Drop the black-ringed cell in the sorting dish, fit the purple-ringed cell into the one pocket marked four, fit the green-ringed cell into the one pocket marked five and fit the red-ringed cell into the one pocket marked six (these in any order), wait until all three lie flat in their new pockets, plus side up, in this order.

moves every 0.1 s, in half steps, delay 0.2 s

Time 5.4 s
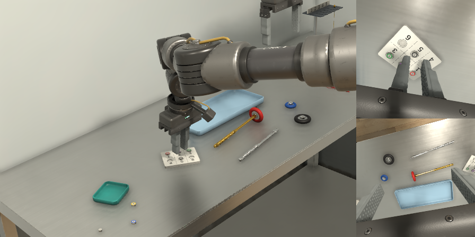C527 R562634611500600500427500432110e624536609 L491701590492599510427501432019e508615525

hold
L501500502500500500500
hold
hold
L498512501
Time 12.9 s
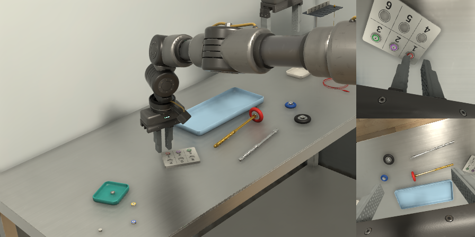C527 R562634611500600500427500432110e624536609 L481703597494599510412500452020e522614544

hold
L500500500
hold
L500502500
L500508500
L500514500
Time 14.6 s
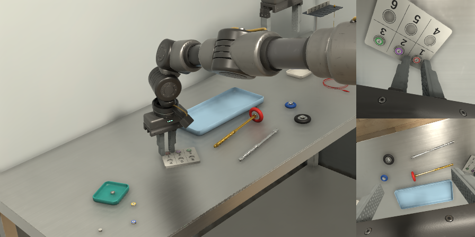C527 R562634611500600500427500432110e624536609 L482707599494599511412500453013e528619549

hold
L502500499500500500497
hold
hold
L500502500
hold
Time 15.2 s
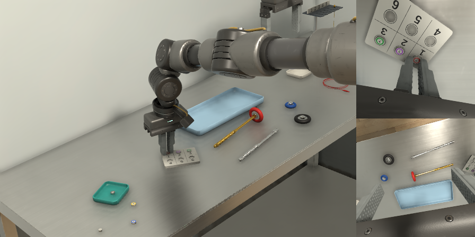C527 R562634611500600500427500432110e624536609 L482707599494599511412500453010e528619549

hold
L500494500500500500495
L502486499
L511482495
L524484490e440472449
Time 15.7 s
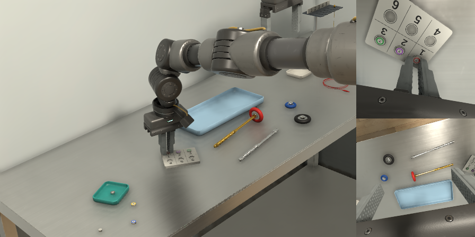C527 R562634611500600500427500432110e624536609 L482706599494599511412500453010e527619549

L541486483
L556490477
L561496475
L558504478
L541510485
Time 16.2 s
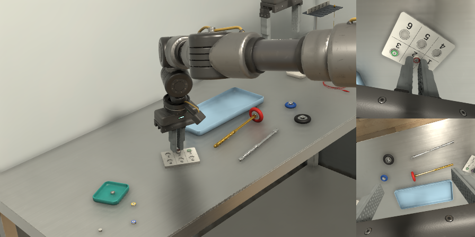C527 R562634611500600500427500432110e624536609 L491703595493599511412499452010e514613536

L525512492
L509508496
hold
L502500499
hold
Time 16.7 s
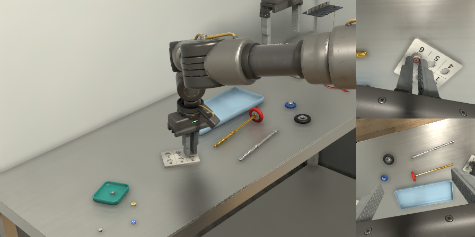C527 R562634611500600500427500432110e624536609 L498705593494599511412500453010e510615529

hold
L500504500
L500508500
L502508499
L502506499
L500504500
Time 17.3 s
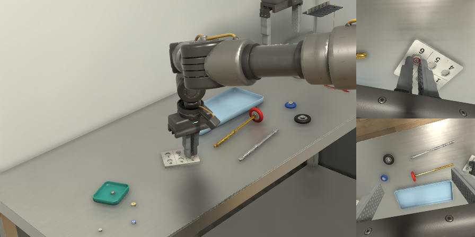C527 R562634611500600500427500432110e624536609 L498706592494599511412500453010e511615529

hold
L500502500
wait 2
L500500500500500500514
L500500500500500500509
hold
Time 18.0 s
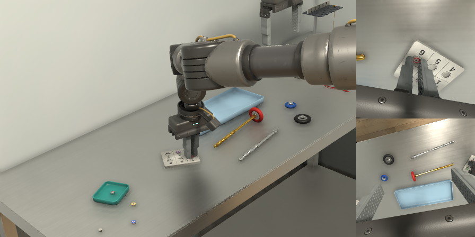C527 R562634611500600500427500432110e624536609 L498707592494599511412500453010e511616529

hold
L500498500
L500492500
L501486502
L499484509
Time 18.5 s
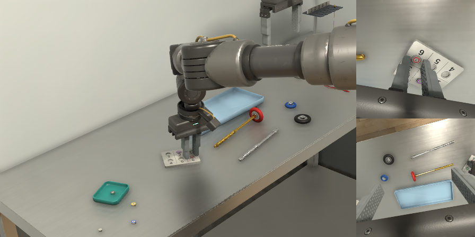C527 R562634611500600500427500432110e624536609 L498707592494599511412500453019e511616529

L497484519
L494488533
L492494540
L495500536
L495504526
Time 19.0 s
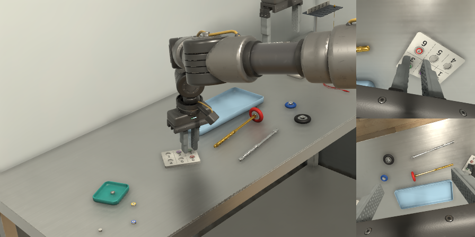C527 R562634611500600500427500432110e624536609 L497704596494599511412500453019e513614533

hold
hold
hold
hold
hold
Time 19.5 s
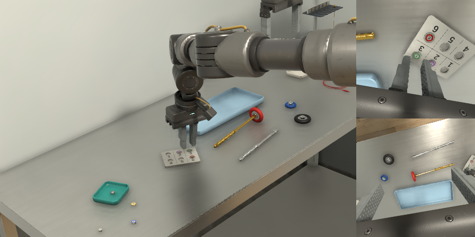C527 R562634611500600500427500432110e624536609 L497704601494599511412500453019e518614540

L503508501
L503514501
L503516501
L500510500
L500506500
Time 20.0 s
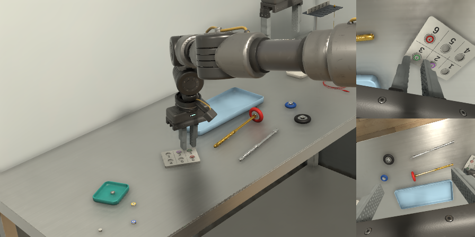C527 R562634611500600500427500432110e624536609 L497705601494599511412500453019e518615540

hold
L500502500
L500502500500500500490
hold
hold
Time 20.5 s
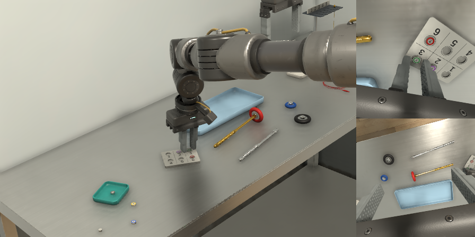C527 R562634611500600500427500432110e624536609 L497707601494599511412500453019e519616540

hold
hold
L500500500500500500497
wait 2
L500494500500500500495
L499486498
L494480490
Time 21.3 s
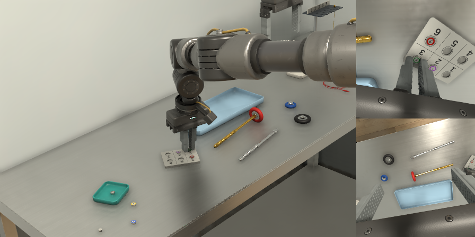C527 R562634611500600500427500432110e624536609 L497707601494599510412500453011e519616540

L488480477
L477488460
L471498451e464490454
L477508460
L488512475
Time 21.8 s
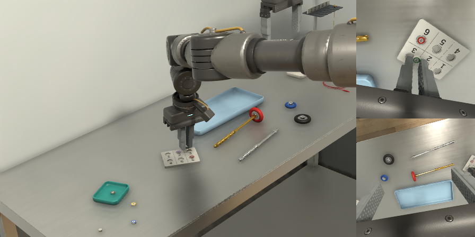C527 R562634611500600500427500432110e624536609 L494703597494599510412500453011e514614535

L496510491
hold
hold
hold
L499500498
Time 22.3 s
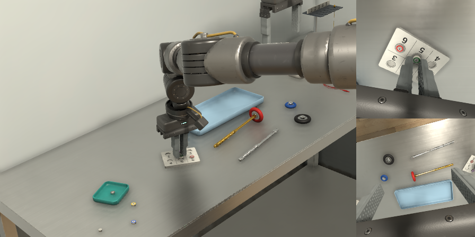C527 R562634611500600500427500432110e624537609 L491705591494599511412500453011e511614530

hold
hold
L500502500
L500506500
L500506500
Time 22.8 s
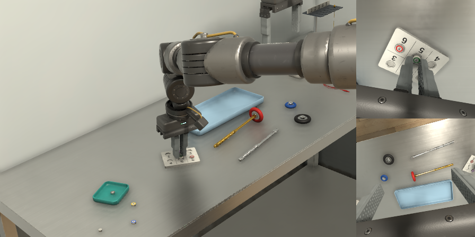C527 R562634611500600500427500432110e624537609 L491705591494599511412500453011e511614530

L500506500
L500504500
L502504499
hold
hold
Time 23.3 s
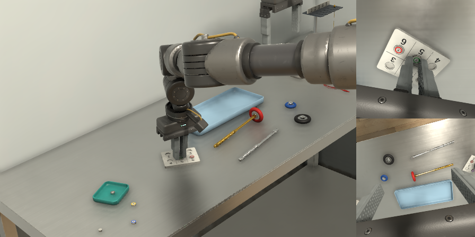C527 R562634611500600500427500432110e624537609 L491707591494599511412500453011e511615530

L500500500
hold
hold
L500500500500500500514
L500500500500500500509
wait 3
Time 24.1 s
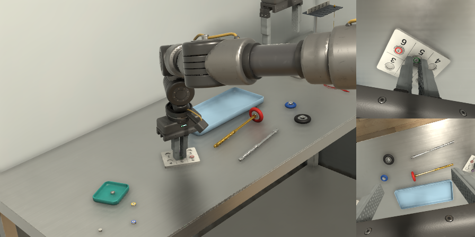C527 R562634611500600500427500432110e624537609 L491707591494599510412500453020e511615530

hold
L500496500
L500490500
L500484504
L499482513
L496484528
L494492539
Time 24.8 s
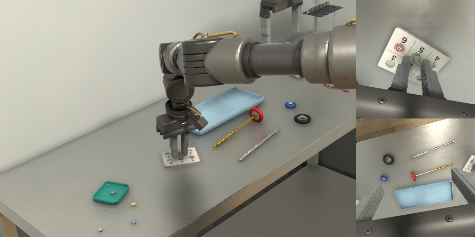C527 R562634611500600500427500432110e624537609 L491705592494599510412500453020e511614530

L494498539
L495504530
L496504517
L499502507
hold
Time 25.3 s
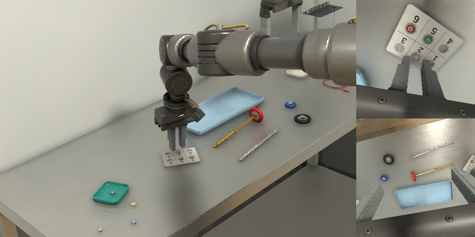C527 R562634611500600500427500432110e624537609 L489704600495599510412500453020e518614541

hold
hold
L500508500
L502514499
L502516499
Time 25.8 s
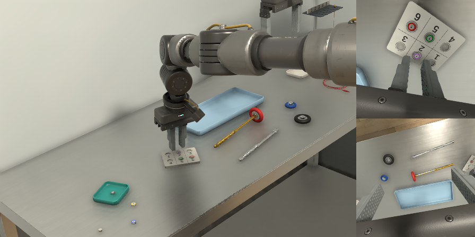C527 R562634611500600500427500432110e624537609 L489704600494599511412500453020e520615542

L500510500
L500506500
hold
hold
L502500499500500500489
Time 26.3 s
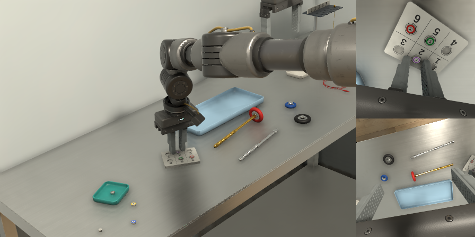C527 R562634611500600500427500432110e624537609 L489707600494599510412500453020e521616543

hold
L500500500
hold
hold
hold
L500494500500500500495
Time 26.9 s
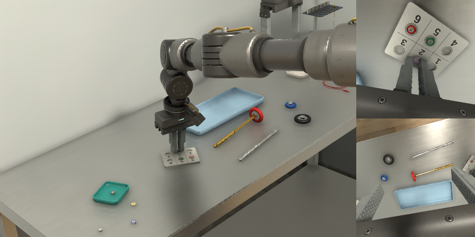C527 R562634611500600500427500432110e624537609 L489707600494599510412500453011e521616543

L499486498
L494480490
L488480475
L477488460
L473498450
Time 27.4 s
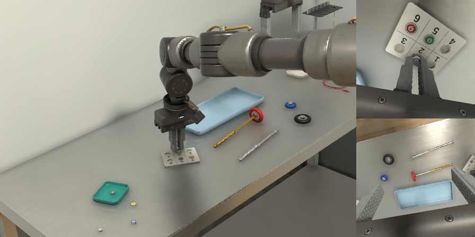C527 R562634611500600500427500432110e624537609 L489705600494599510412500453011e519615542

L479508459
L487512473
L494508490
hold
hold
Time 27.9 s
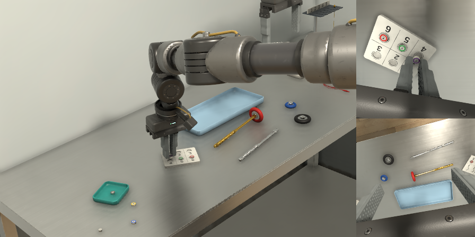C527 R562634611500600500427500432110e624537609 L484705590494599511412500453011e512614531

hold
hold
L500504500
L501506502
L501508502
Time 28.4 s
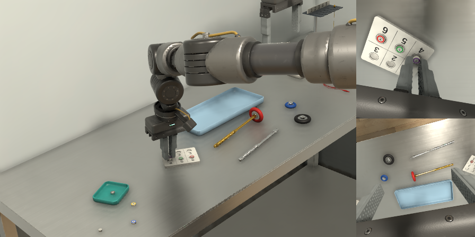C527 R562634611500600500427500432110e624537609 L483705590494599510412500453011e512615531

L500506500
hold
L501504497
hold
hold
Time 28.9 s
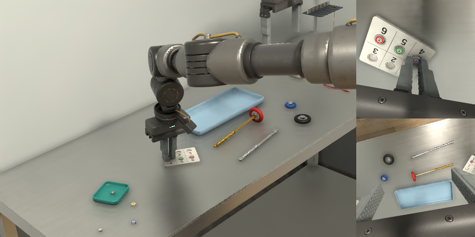C527 R562634611500600500427500432110e624537609 L483707590494599510412500453011e512616532

hold
L501500502500500500514
L500500500500500500509
L500500500
hold
L500496500
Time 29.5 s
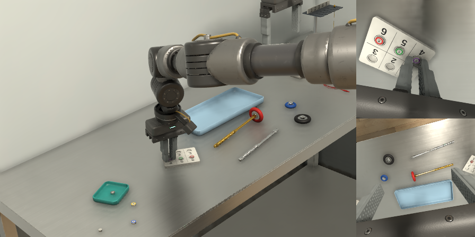C527 R562634611500600500427500432110e624537609 L483707590494599511412500453019e512616532

L500488500
L500478500500500500511
L501468497
L505456491500500500540
L510442483500500500540e472458464
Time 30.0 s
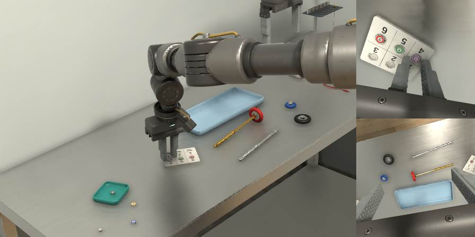C527 R562634611500600500427500432110e624537609 L483705590494599510412500453020e512615531

L515434472500500500540
L520432459500500500540
L523438456500500500537
L523448456e474458448
L521462466e484458461
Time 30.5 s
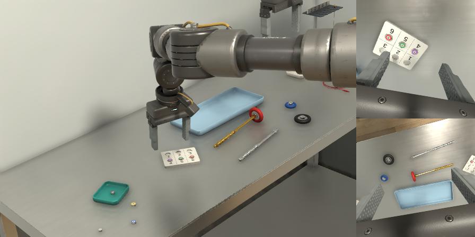C527 R562634611500600500427500432110e624537609 L486691585494599511412500453088e505605521

L514476477e490470476
L510488487e493480488
Le498488496
hold
L500500500
